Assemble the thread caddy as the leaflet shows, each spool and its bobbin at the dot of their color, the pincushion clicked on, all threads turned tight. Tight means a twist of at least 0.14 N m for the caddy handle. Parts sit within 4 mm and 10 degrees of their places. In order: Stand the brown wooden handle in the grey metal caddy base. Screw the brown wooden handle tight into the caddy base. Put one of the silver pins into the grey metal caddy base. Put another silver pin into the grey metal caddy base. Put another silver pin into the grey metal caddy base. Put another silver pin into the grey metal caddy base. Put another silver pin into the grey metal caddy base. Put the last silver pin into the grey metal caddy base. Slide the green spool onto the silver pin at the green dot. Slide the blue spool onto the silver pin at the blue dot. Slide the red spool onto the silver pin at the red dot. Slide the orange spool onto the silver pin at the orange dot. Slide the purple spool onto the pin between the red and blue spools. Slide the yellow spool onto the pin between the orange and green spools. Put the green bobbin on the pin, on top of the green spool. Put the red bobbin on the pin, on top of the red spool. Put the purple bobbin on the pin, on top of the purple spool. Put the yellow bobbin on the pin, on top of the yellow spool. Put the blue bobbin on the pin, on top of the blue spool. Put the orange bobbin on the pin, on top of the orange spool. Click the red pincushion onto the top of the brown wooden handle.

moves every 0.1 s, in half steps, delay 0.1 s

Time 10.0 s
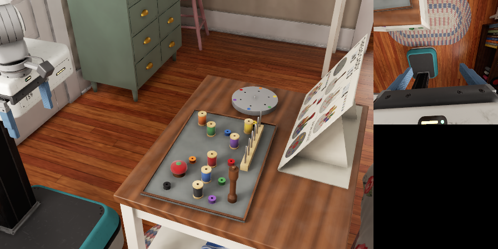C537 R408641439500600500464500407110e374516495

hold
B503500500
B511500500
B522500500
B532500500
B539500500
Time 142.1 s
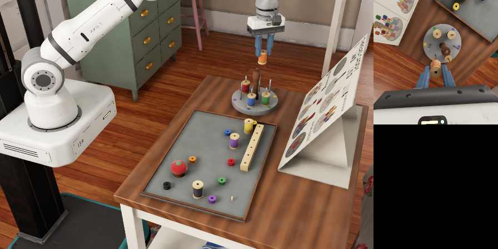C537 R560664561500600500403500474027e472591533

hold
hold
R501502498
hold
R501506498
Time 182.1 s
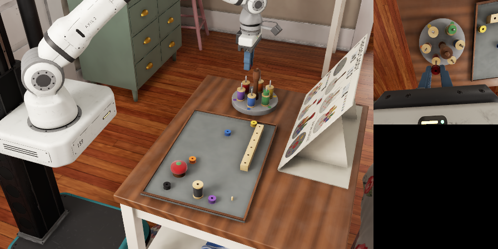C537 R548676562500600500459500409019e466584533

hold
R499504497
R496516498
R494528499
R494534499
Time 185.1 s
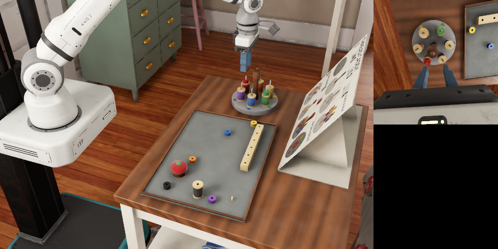C537 R544672553501600500459500409034e462578529

R473484391
R471496390
R472504388
R472508388
R471512390
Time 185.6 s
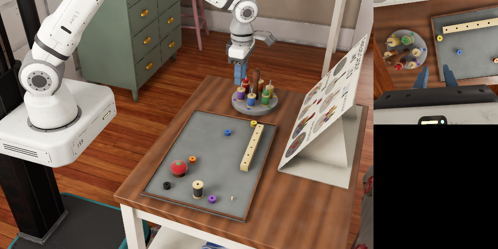C537 R536669525501600500459500409034e455569516

R471516390
R471520390
R471522390
R472524392
R472526392
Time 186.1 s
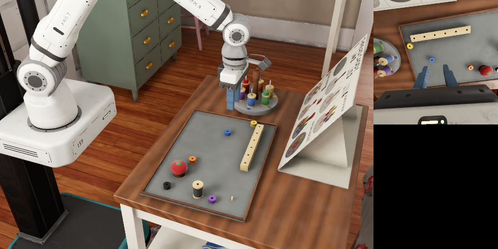C537 R529673500501600500459500409034e451565504

R473528391
R472530392
R474532393
R471534394
R472536392
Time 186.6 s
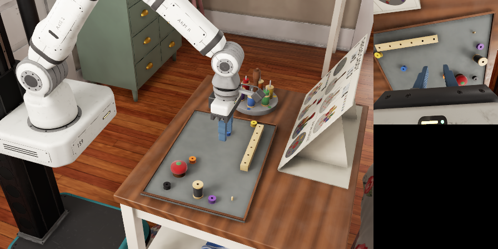C537 R521680470500600500459500409034e450566492

R471536394
R473538395
R474542398
R477542405
R481540427
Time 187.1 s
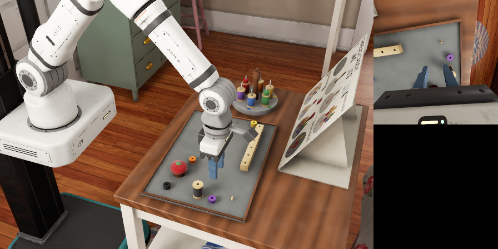C537 R514690443500600500459500409034e451571477

R487534449
R494520473500500500500
hold
R501502498
hold
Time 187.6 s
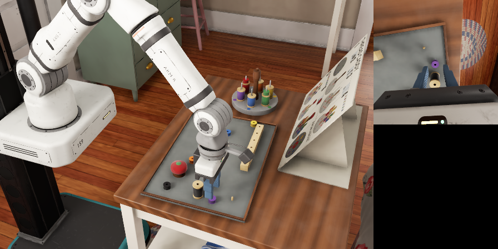C537 R511695434500600500459500409034e452576470

R503504499
R503514499
R502524501
R501534498
R501534498
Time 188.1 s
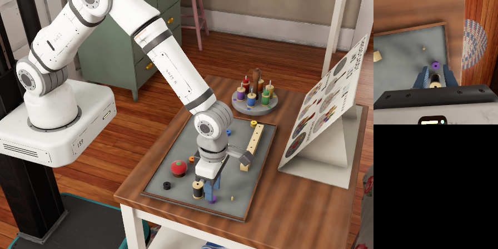C537 R512698435500600500459500409034e453577470

R501530498
R501522498
hold
R501506498
hold
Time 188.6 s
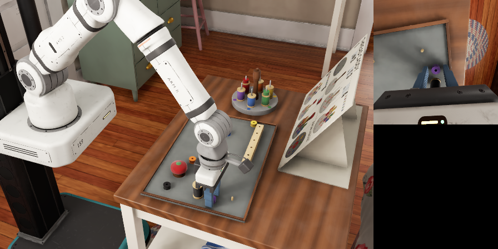C537 R512703435500600500459500409034e455580468

R501502498500500500480
hold
hold
hold
hold
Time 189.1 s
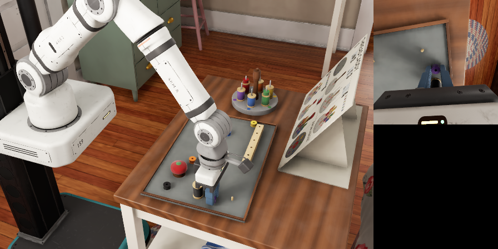C537 R512703435500600500459500409020e455580468

hold
R501502498500500500494
hold
hold
R504486502
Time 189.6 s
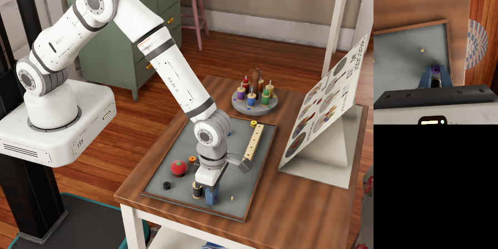C537 R512703435500600500459500409020e455580469

R505470509
R511462535
R519468562
R526472587501500503500
R527472599
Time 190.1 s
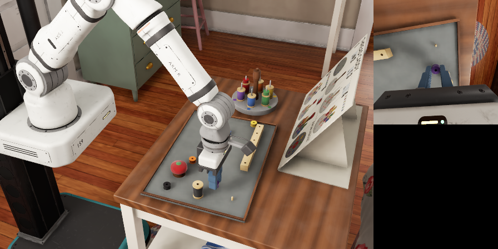C537 R514696444500600499459499409020e454575474

R529472606
R529472606
R530474604
R530476604
R531478607
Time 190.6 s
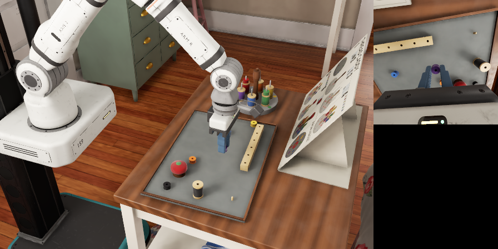C537 R522688472499600499459499409020e454570489

R531476607
R531476607
R531478607
R531480607
R531482607
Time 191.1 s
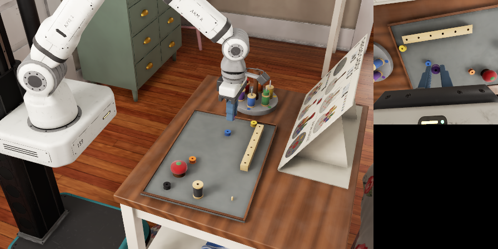C537 R529681500500600499458499409020e454568502

R531482607
R531482607
R531482607
R531484607
R531488605
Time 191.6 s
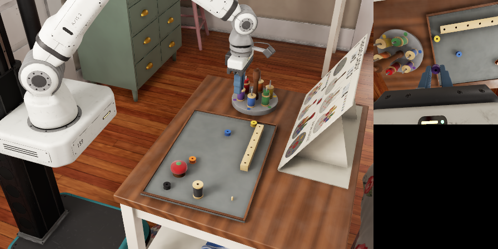C537 R537676528499600500458499409020e457571515

R529490599
R523500579
R516506555
R508506527
R503504508
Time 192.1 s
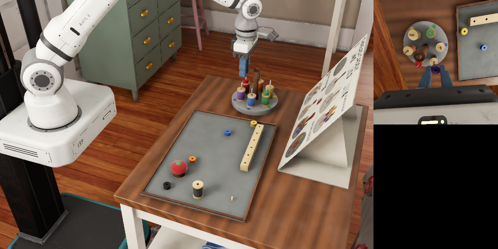C537 R543675549499600500459500409020e462577526

hold
R502502496
hold
hold
R497516501
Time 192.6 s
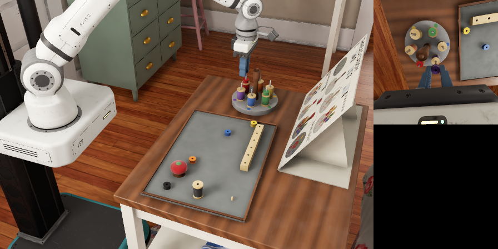C537 R543675550500600500458500409020e462577527

R495530502
R495536502
R496530498
R499526497
R502524496
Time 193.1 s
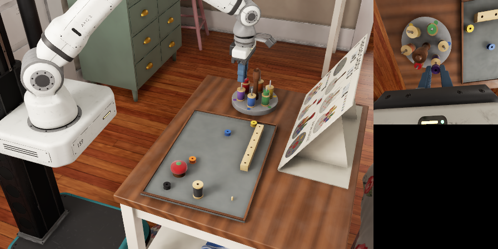C537 R542682550500600500459500409020e463579527

R502532496
R501536498
R501530498
R501518498
hold
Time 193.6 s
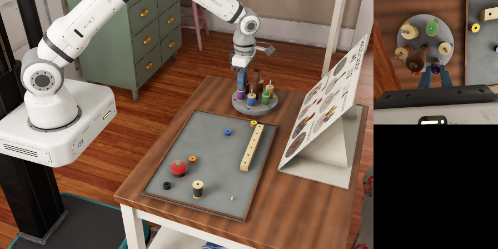C537 R542689550499600500459500409020e466582528

R501504498
hold
hold
R501502498500500500510
hold
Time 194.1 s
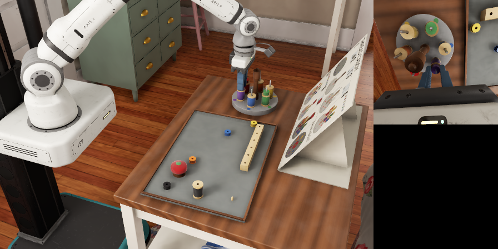C537 R542689550500600500458500409020e466582528

hold
hold
hold
hold
hold
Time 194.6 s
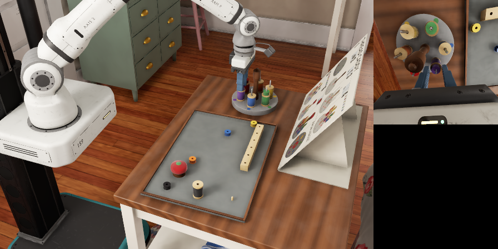C537 R542689551500600500458500409030e466582528

hold
R501476498500502500500
R501450494500504500504
R504434480500506500500
R508442460500508500500
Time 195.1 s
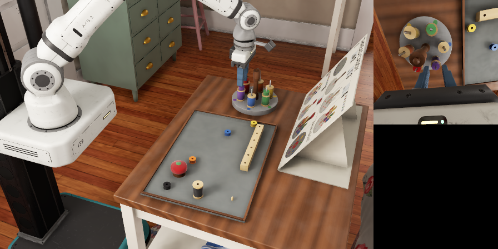C537 R542683550500600500457500410032e464580528

R518468434500510500500
R521496411500510500500
R523526401500508500500
R523546401500508500500
R519564410500508500500
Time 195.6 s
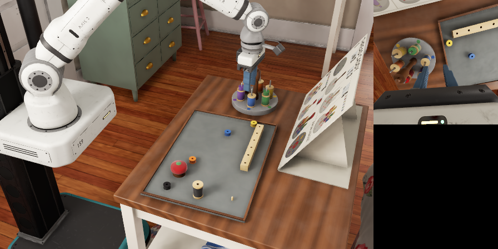C537 R546679531500600500450500413034e464578519

R518572423500508500500
R511568448500508500500
R506554470500506500500
R501530487
hold
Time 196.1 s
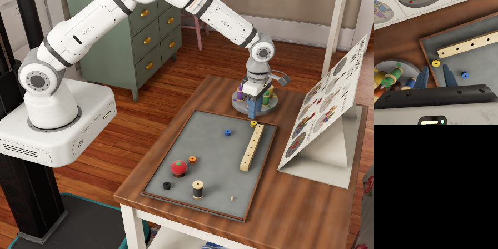C537 R549695517500600500445500417034e471585512

R501502498
hold
R503504499
R503514499
R501524498
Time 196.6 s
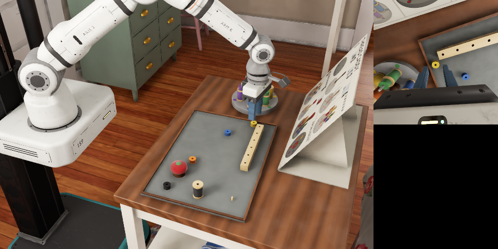C537 R549695517500600500445500417034e472586512

R501532498
R501534498
R501528498
R501520498
R501512498
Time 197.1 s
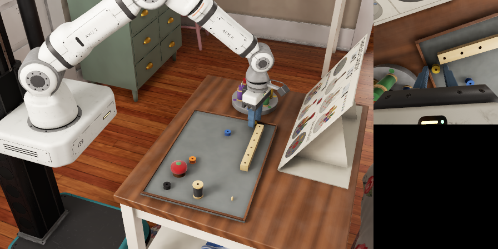C537 R549702517500600500445500417034e474589512

R501506498
hold
R501502498500500500481
hold
hold
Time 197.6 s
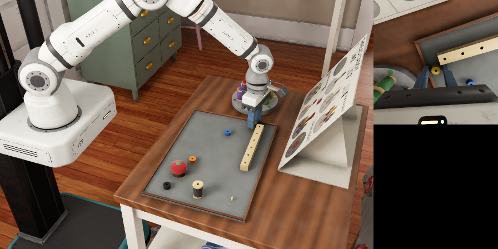C537 R549703517500600500445500417028e474590512

hold
hold
hold
R501502498500500500494
hold
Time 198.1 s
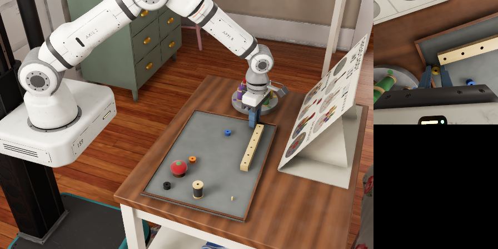C537 R549703517500600500445500417020e474590512

hold
hold
hold
R503478499
R505454504
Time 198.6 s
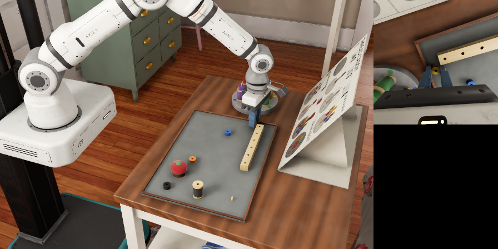C537 R549703517500600500445500417020e474590512

R514434523
R526430546
R535432565
R540440574
R542446579
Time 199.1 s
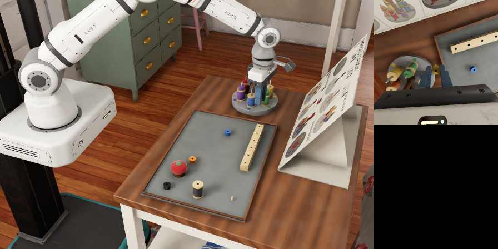C537 R554688525500600500445500417020e472586516

R546452581
R546458581
R543468577
R533486560
R522502540
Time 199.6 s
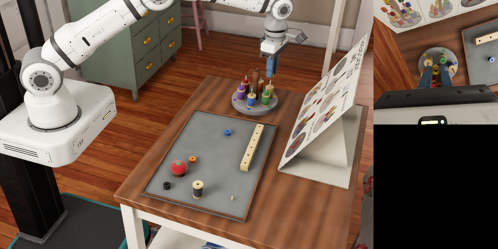C537 R566674548500600499445499417020e476596526

R512508518
R506504507
R503502499
hold
hold
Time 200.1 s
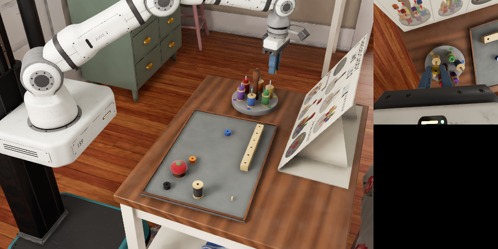C537 R568675552500600500445500417020e479601529

R496516498
R493530501
R493536501
R497532501
R499526497
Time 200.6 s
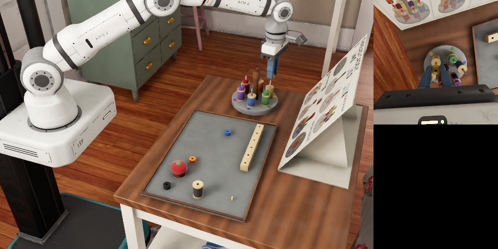C537 R567680553500600500445500417020e479601530

R501524498
R501530498
R501538498
R501532498
R499518497
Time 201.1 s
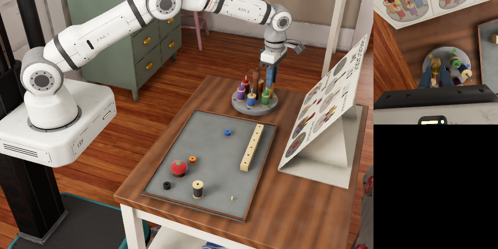C537 R567688553500600500445500417020e480604530

R499506497
hold
hold
hold
hold
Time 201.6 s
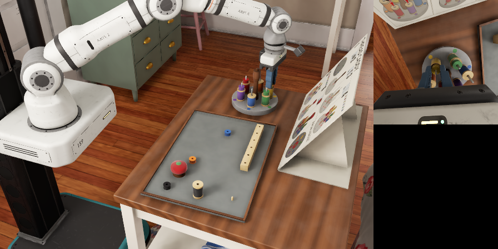C537 R567689553500600500445500417020e480604530

R501502498500500500510
hold
hold
hold
hold
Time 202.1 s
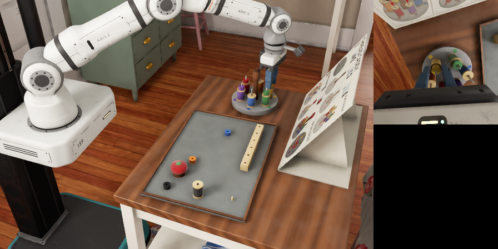C537 R567689553500600500445500417030e480605530

hold
R501476498500504500500
R498448495500506500505
R489428485500508500500
R475430467500510500500
